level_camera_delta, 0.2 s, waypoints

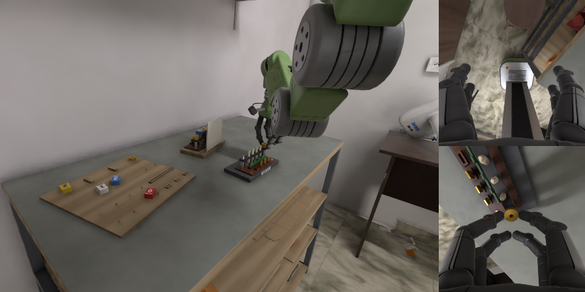R 191 282 763, 5 100 3, -45 0 89, 21, tips 18 -19 146, 18 18 146, -18 8 143, -18 -9 143. L -255 166 66, 0 100 0, 16 0 99, 126, tips 18 74 147, 18 -74 147, -18 -74 147, -18 74 147. Base. Camera 357, 2 37 93, 100 -6 0

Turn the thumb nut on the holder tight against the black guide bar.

R494500507500440500503t500499500i500501500m500505501r500496501 L500500500500500500500 B500500501
